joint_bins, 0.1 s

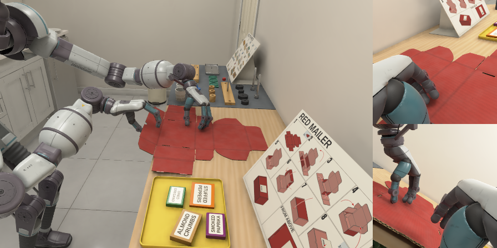R joints 60 34 -59 130 -18 -82 65, 670 -34 921, 57 0 -82, 82 1 57, 54, tips 21 19 154, 29 93 155, 6 93 155. L joints 76 29 -42 81 69 -64 6, 852 67 888, -14 -35 -92, -86 51 -6, 49, tips 23 -24 153, 30 -93 155, 6 -94 155. Torso joints 440. Base. Camera 847 -1011 1460, -3 88 -47, 100 4 3

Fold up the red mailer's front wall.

134 126 132 124 140 126 124 86 128 128 128 128 128 128 128 128 128 128 128 128 128 128 128 128 106 127 128 128 128 128 128 128 128 128 128 128 128 128
